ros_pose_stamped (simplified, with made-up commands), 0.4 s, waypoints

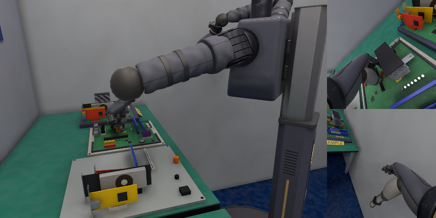R 460 -353 293, 0 0 -100, 100 0 0, 96, tips 15 -12 123, 21 106 124, 4 106 125, -13 107 122, -28 104 102. L 518 313 41, 0 0 -100, -68 -73 0, 0, tips 4 -38 124, 27 -59 126, 6 -45 70, -10 -41 63, -22 -41 56. Base. Camera -202 921 388, 59 -76 -29, -80 -60 -3
right_pose: {position: {x: 0.4604, y: -0.3528, z: 0.2926}, orientation: {x: -0.707, y: -0.707, z: 0.000, w: 0.000}}
right_gripper: {position: 0.0960}
right_thumb: {thumb_x: 0.0149, thumb_y: -0.0120, thumb_z: 0.1231}
right_index: {index_x: 0.0211, index_y: 0.1057, index_z: 0.1242}
right_middle: {middle_x: 0.0039, middle_y: 0.1063, middle_z: 0.1253}
right_ring: {ring_x: -0.0126, ring_y: 0.1067, ring_z: 0.1216}
right_little: {little_x: -0.0282, little_y: 0.1044, little_z: 0.1022}
left_pose: {position: {x: 0.5184, y: 0.3128, z: 0.0413}, orientation: {x: -0.931, y: 0.365, z: -0.001, w: 0.000}}
left_gripper: {position: 0.0000}
left_thumb: {thumb_x: 0.0045, thumb_y: -0.0376, thumb_z: 0.1243}
left_index: {index_x: 0.0274, index_y: -0.0591, index_z: 0.1262}
left_middle: {middle_x: 0.0064, middle_y: -0.0448, middle_z: 0.0696}
left_ring: {ring_x: -0.0102, ring_y: -0.0411, ring_z: 0.0627}
left_little: {little_x: -0.0217, little_y: -0.0410, little_z: 0.0560}
base: {forward: 0.0000, left: 0.0000, turn_left: 0.000}

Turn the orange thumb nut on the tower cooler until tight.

right_pose: {position: {x: 0.4604, y: -0.3529, z: 0.2927}, orientation: {x: -0.707, y: -0.707, z: 0.000, w: 0.000}}
left_pose: {position: {x: 0.5185, y: 0.3124, z: 0.0412}, orientation: {x: -0.931, y: 0.366, z: -0.002, w: 0.000}}
left_gripper: {position: 0.0107}
left_thumb: {thumb_x: 0.0161, thumb_y: -0.0292, thumb_z: 0.1241}
left_index: {index_x: 0.0155, index_y: -0.0654, index_z: 0.1259}
left_middle: {middle_x: 0.0063, middle_y: -0.0448, middle_z: 0.0696}
left_ring: {ring_x: -0.0102, ring_y: -0.0411, ring_z: 0.0624}
left_little: {little_x: -0.0210, little_y: -0.0410, little_z: 0.0551}
base: {forward: 0.0001, left: 0.0000, turn_left: 0.000}
